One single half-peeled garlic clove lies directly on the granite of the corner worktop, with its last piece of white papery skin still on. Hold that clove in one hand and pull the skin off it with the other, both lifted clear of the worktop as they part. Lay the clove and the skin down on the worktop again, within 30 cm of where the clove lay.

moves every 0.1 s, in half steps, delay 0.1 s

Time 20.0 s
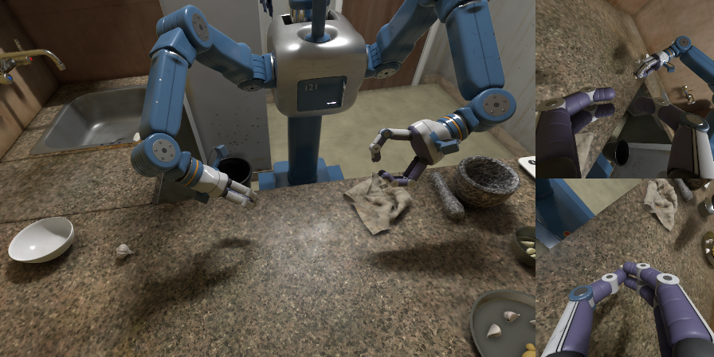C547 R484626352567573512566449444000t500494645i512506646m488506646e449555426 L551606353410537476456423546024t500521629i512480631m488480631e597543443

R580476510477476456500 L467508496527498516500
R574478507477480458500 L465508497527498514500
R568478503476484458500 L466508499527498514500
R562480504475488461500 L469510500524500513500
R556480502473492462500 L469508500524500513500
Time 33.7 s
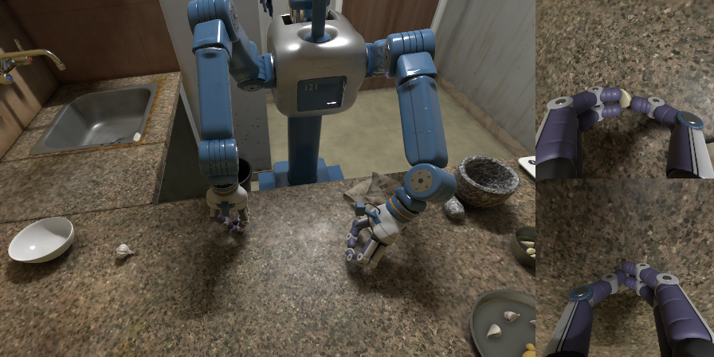C547 R469648349495600500600505500000t500493645i512505646m488506646e468549425 L540651329444581483505524597010t500515629i512488630m488489631e577572418

Rt500489500i500512500m500511500 Lt500507501i500493500m500492500
Rt500485500i500517500m500516500 Lt500504500
Ri500513500m500513500 Lt500501500m500496500
Lm500499500
Rm500503500
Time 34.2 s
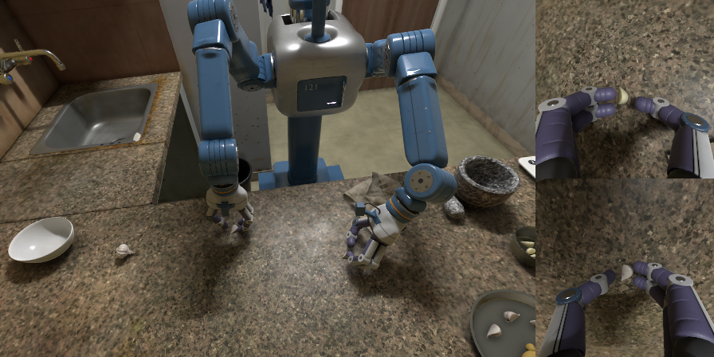C547 R469648349495600500600505500025t500478645i512521646m488520646e468549425 L540651329444581483505524597022t500521629i512481631m488481631e577572418

hold
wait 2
R497496504 L499492507
R497490504 L499486507
R500480504 L499478507
R503472505 L503468510
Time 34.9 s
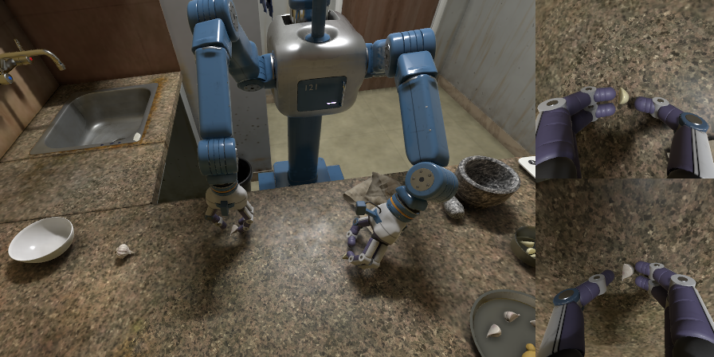C547 R469647349495600500600505500028t500477645i512522646m488522646e468549425 L540649329444581483505523597022t500520629i512481631m488481631e577571418

R507462505 L513456514
R512448506 L526446517
R512454506 L526452517
R507476505 L513474514
hold
